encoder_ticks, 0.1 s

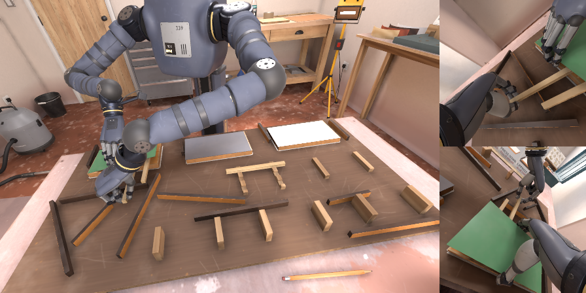R joints 52 37 -75 119 33 -70 48, 464 -43 42, 0 0 -100, 85 52 0, 96, tips 15 -20 118, 21 114 119, 4 114 120, -12 113 118, -28 107 100. L joints 74 34 -89 80 86 -43 -13, 612 86 48, 0 -1 -100, -56 83 0, 6, tips 15 -36 124, 23 -57 126, 7 -58 125, -10 -40 61, -21 -40 55. Torso joints 635. Base. Camera 809 489 482, -70 -35 -63, -40 91 -6
2642,2467,1196,3396,2423,1256,2593,96,15,-20,118,21,114,119,4,114,120,-12,113,118,-28,107,100,2890,2432,1035,2958,3027,1556,1904,6,15,-36,124,23,-57,126,7,-58,125,-10,-40,61,-21,-40,55,635,0,0,2048

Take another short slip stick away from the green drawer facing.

2642,2467,1196,3396,2423,1256,2593,96,14,-18,118,21,112,120,4,114,120,-12,113,118,-28,108,100,2882,2410,1072,2848,3101,1529,1777,0,18,-57,115,21,-44,120,6,-48,120,-10,-41,58,-21,-40,54,635,0,0,2048
